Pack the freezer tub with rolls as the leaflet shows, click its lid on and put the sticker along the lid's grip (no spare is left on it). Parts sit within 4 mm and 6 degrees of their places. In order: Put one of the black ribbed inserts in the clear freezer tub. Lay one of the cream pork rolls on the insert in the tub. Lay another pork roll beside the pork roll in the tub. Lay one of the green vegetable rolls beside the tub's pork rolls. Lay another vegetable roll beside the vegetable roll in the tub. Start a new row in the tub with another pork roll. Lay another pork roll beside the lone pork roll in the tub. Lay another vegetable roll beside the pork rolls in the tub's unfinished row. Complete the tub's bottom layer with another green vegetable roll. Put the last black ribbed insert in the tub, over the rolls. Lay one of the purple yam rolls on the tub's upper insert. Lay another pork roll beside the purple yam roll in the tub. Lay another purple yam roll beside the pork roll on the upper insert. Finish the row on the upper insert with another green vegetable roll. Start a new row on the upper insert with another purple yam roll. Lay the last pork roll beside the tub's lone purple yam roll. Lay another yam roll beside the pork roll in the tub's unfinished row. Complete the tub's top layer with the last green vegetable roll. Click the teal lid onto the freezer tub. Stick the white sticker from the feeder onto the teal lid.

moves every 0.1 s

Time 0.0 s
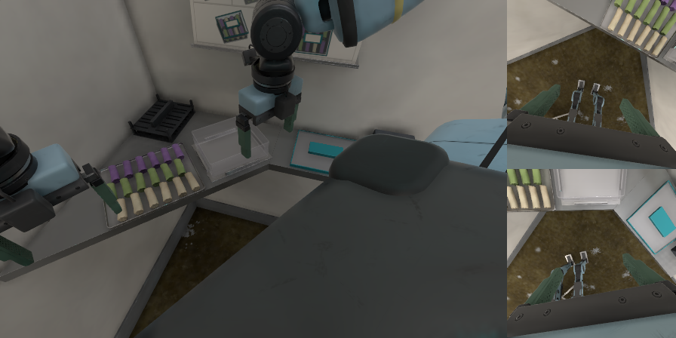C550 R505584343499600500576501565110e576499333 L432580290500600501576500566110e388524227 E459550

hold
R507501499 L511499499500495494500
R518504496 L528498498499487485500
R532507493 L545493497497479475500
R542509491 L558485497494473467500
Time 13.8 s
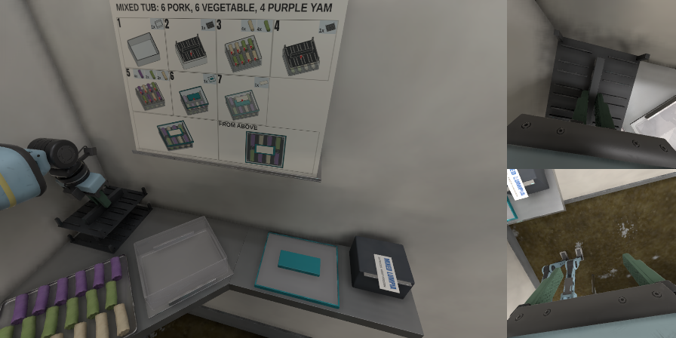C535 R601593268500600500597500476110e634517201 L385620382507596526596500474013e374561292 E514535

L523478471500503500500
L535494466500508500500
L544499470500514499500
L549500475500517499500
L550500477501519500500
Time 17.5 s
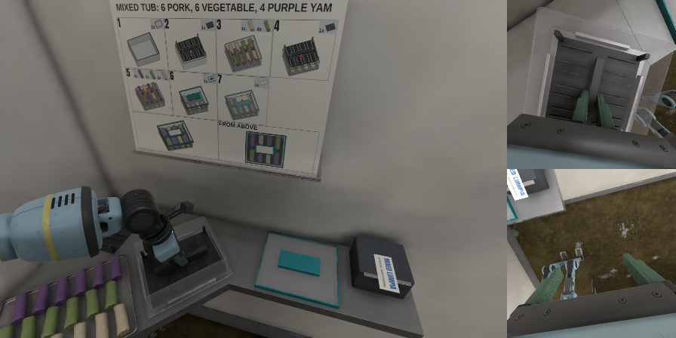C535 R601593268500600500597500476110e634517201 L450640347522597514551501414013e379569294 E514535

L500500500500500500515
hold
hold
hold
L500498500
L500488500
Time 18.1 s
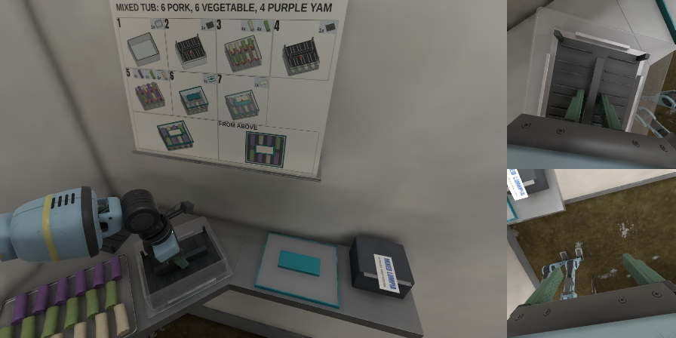C535 R601593268500600500597500476110e634517201 L450639347522597514550501414028e379569294 E514535

L499475500
L498464498499497501500
L496462496498493501500
L492472490497485501500
L487487485496477501500
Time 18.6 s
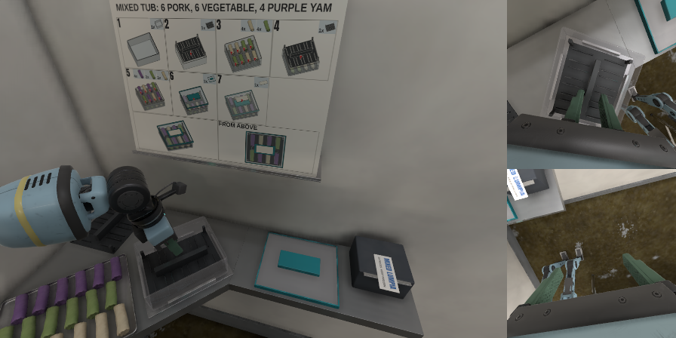C535 R601593268500600500597500476110e634517201 L448623344519597514560500420028e375563293 E514535

L484496480495473501500
L483499478495472501500e487492487
L483500478495472502500
L483500479495472502500
L483500479495471501500
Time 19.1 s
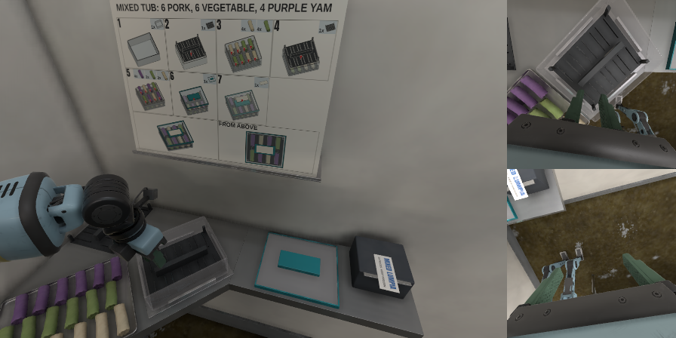C535 R601593268500600500597500476110e634517201 L440622333510599513592496461028e369560286 E514535

L483500479495471501500
L484500479495472501500
L484500478495472501500
L484501478495472501500
L484503479495472502500
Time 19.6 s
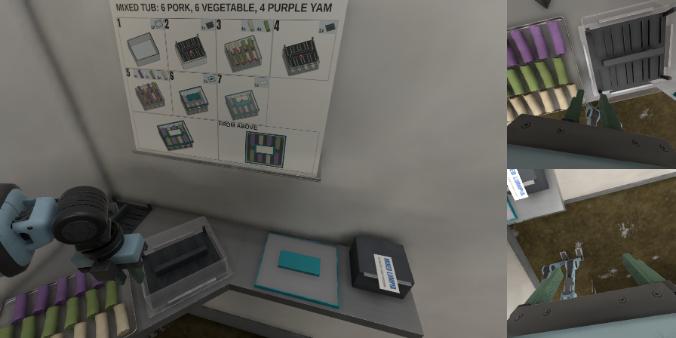C535 R601593268500600500597500476110e634517201 L431623321503600507599496513028e363558278 E514535

L486505482495472502500
L488509483495473501500
L489519484496479500500
L490527486497486500500
L494528491498493501500
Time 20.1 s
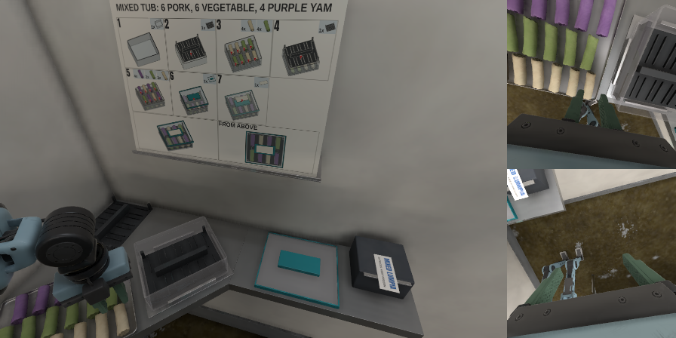C535 R601593268500600500597500476110e634517201 L425629313500600501586499551028e360558273 E514535

L498524496
L500514500500500500500
hold
L500500500
L500500500
L500501500
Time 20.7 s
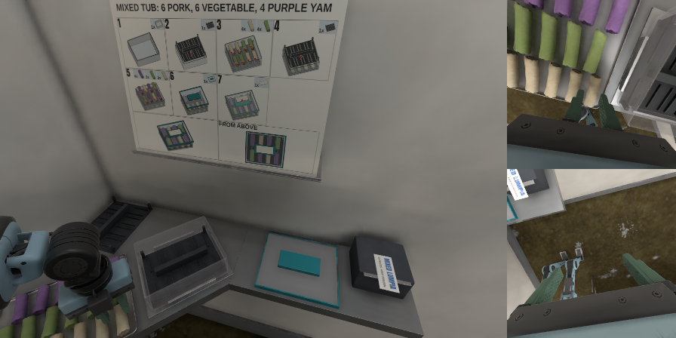C535 R601593268500600500597500476110e634517201 L424637312500600499584500555028e361560273 E514535

L500506501
L500512501
L500514501
L500512501501500500500
L501507500
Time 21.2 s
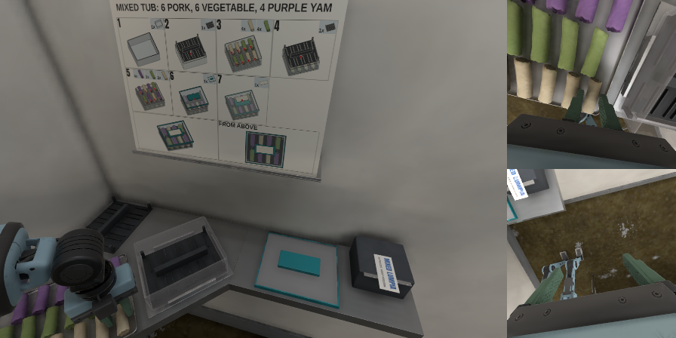C535 R601593268500600500597500476110e634517201 L424642312500600500584500555028e362562274 E514535

hold
hold
hold
L499500500500500500497
L499500500500500500496
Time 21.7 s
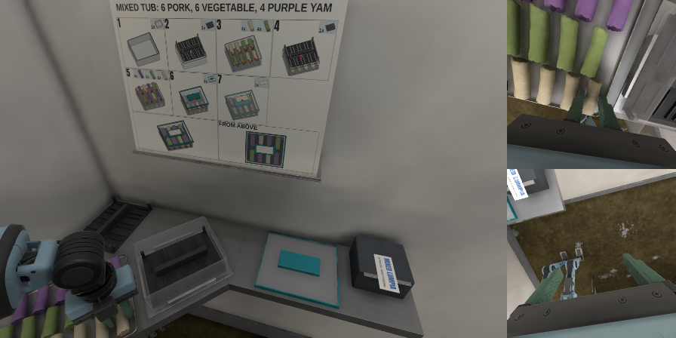C535 R601593268500600500597500476110e634517201 L424643312500600500584500555024e362562274 E514535

hold
L500500500500500500497
hold
L500500500500500500497
hold
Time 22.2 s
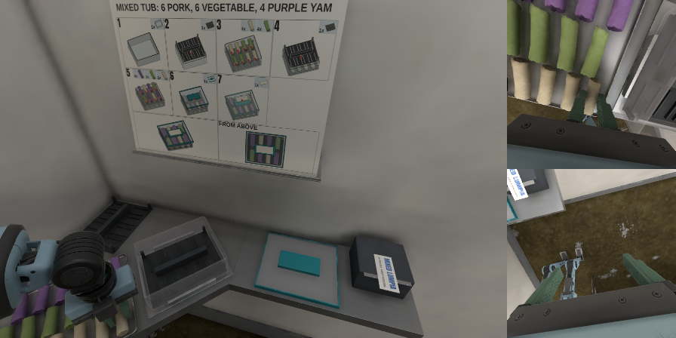C535 R601593268500600500597500476110e634517201 L424643312500600500584500555021e362562274 E514535

hold
L500494500
L500483500
L501470503500500500497
L502459507500500500496
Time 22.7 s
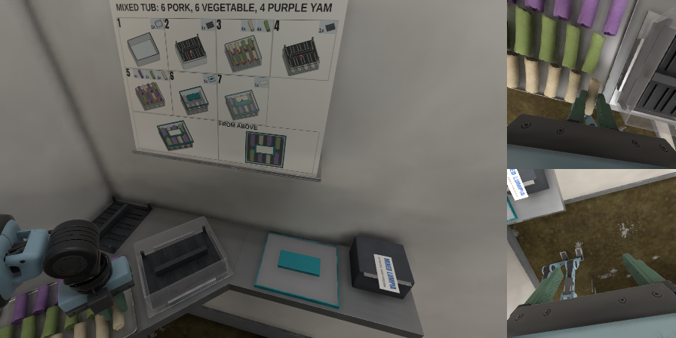C535 R601593268500600500597500476110e634517201 L424634313500600500584500555019e361560273 E514535

L504459518500500500509e502489507
L506469534500501500509
L509482546499502500500
L510493550499503500500
L510499551
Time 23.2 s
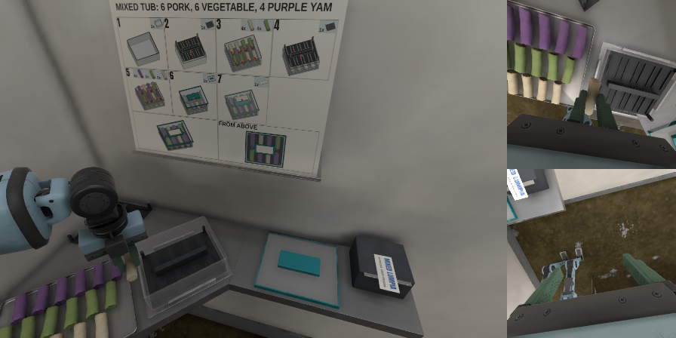C535 R601593268500600500597500476110e634517201 L428622333500600499585500552019e367559283 E514535

L509502549501502500500
L507510540
L504520523501501500500
L501526509
L500525502
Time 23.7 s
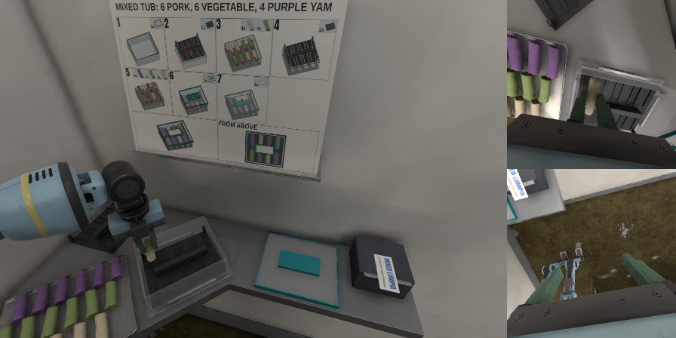C535 R601593268500600500597500476110e634517201 L430630347500600500586500550019e376565293 E514535

L500518500e502503501
L500509500
hold
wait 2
L500501500
L500504500
